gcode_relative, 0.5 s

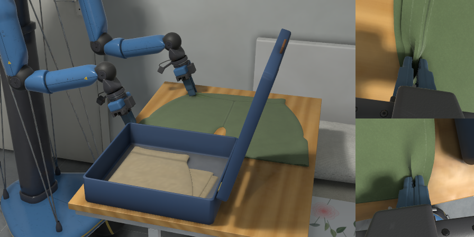R 506 -77 19, 43 7 -90, 18 -98 0, 4. L 534 303 19, 37 10 -93, 25 -97 0, 10. Base. Camera 1465 -1377 886, -46 76 -46, 86 51 -1

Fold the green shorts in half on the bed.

T1 G91 G1 X1.6 Y1.0 Z25.8 A0.2 B-1.0 C0.0 S5.4
T2 G91 G1 X1.3 Y-0.2 Z17.7 A0.2 B-0.2 C0.1 S5.5
